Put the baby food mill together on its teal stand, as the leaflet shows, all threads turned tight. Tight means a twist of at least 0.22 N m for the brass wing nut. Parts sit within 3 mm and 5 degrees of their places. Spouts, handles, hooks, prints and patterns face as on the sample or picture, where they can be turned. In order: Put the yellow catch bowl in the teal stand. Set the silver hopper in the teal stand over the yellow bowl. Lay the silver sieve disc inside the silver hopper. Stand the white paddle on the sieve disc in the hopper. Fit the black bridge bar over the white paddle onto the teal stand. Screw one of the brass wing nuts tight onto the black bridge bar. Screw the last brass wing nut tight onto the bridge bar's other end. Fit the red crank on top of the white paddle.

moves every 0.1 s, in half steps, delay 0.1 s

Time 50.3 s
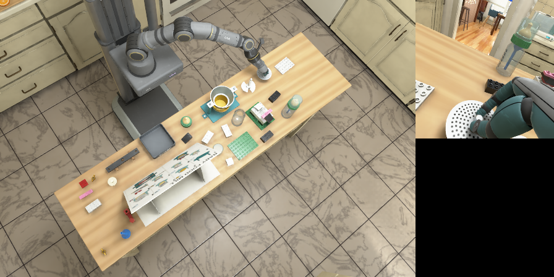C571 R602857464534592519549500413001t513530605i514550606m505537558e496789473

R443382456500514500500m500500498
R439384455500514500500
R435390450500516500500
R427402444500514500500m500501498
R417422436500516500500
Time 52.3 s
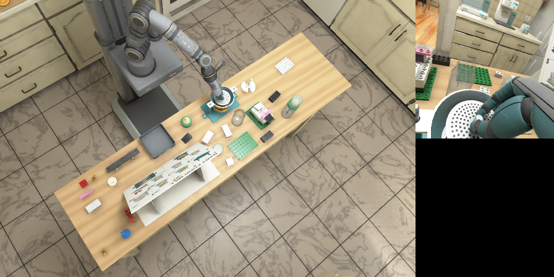C571 R544845421539592504513499401001t513530605i514550606m505538553e457763468

hold
hold
hold
R499502497498500499500
R498506499
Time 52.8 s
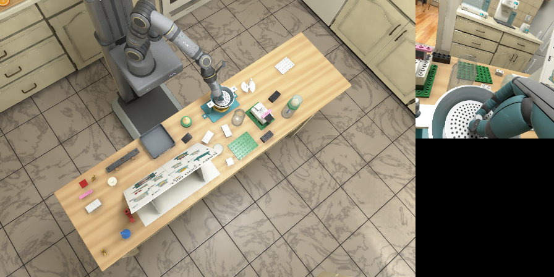C571 R544846421539592504513499401001t515530605i514550606m505538553e458763468

R498510499496500500500
R500512500495500502500
R500514500t500510497
R500514500497500503500
R498514499497500501500
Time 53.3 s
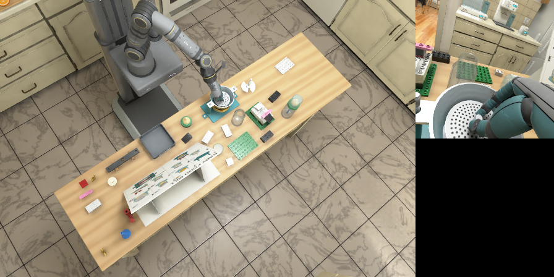C571 R544848421539592502513497401001t515530605i514550606m505538553e459763468

R498514499
R498514499
R499514497
R499514497
R501514498
